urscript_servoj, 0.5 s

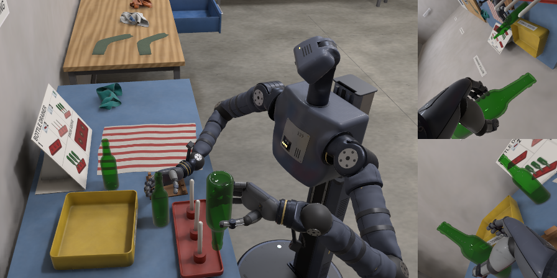R joints 6 54 -39 112 111 22 25, 539 -188 112, 54 84 -1, 84 -54 1, 86, tips 15 -4 125, 21 97 126, 4 97 126, -12 98 122, -28 98 106. L joints 38 59 -4 113 100 -46 -106, 578 281 440, 99 -14 0, 14 99 0, 54, tips 15 -12 124, 21 -81 125, 4 -81 125, -12 -81 122, -27 -80 109. Torso joints 666. Base. Camera 950 889 1163, -40 -71 -58, -88 47 2
servoj([0.1088, 0.9388, -0.6750, 1.9555, 1.9313, 0.3892, 0.4351]) # right
rq_move(27) # right
set_thumb([0.015, -0.004, 0.125]) # right
set_index([0.021, 0.097, 0.126]) # right
set_middle([0.004, 0.097, 0.126]) # right
set_ring([-0.012, 0.098, 0.122]) # right
set_little([-0.028, 0.098, 0.106]) # right
servoj([0.6719, 1.0295, -0.0621, 1.9641, 1.7414, -0.7966, -1.8414]) # left
rq_move(111) # left
set_thumb([0.015, -0.012, 0.124]) # left
set_index([0.021, -0.081, 0.125]) # left
set_middle([0.004, -0.081, 0.125]) # left
set_ring([-0.012, -0.081, 0.122]) # left
set_little([-0.027, -0.080, 0.109]) # left
set_torso([0.666])
set_base([0.000, 0.000, 0.0000])

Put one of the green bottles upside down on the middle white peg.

servoj([0.1123, 0.9210, -0.6792, 1.9450, 1.9230, 0.3876, 0.4443]) # right
set_thumb([0.015, -0.004, 0.124]) # right
set_ring([-0.012, 0.098, 0.121]) # right
servoj([0.6723, 1.0304, -0.0621, 1.9648, 1.7409, -0.7960, -1.8403]) # left
rq_move(151) # left
set_thumb([0.014, -0.036, 0.120]) # left
set_index([0.021, -0.068, 0.124]) # left
set_middle([0.005, -0.073, 0.123]) # left
set_ring([-0.012, -0.077, 0.122]) # left
set_little([-0.027, -0.081, 0.110]) # left
set_base([0.000, 0.000, -0.0001])
